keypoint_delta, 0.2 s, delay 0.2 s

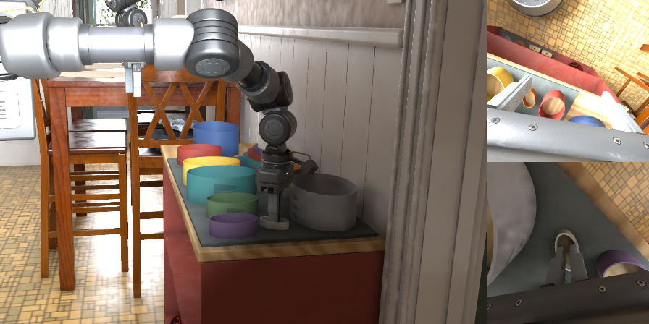R 80 421 1217, 0 100 0, -39 0 -92, 9. L -333 202 1740, 0 100 0, -38 0 92, 110. Base. Camera 451, 1 23 97, 100 -2 0

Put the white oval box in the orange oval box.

R499494500502500504499500496 L501500500499500500499501500 B500500500
